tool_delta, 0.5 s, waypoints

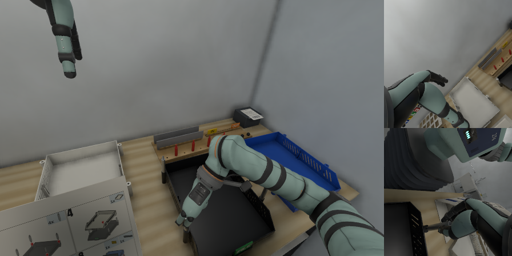R 15 431 232, -21 97 11, -60 -4 -80, 5, tips 14 29 105, 18 49 106, 4 46 106. L -172 71 266, 0 100 -1, 44 -1 -90, 81, tips 13 10 103, 18 -89 104, 3 -90 105. Base. Head -26 26. Camera 550, 4 56 83, 100 -6 0

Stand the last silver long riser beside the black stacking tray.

R502497505497500501495t499508498i500497499m500495498 L500500500 B500500500
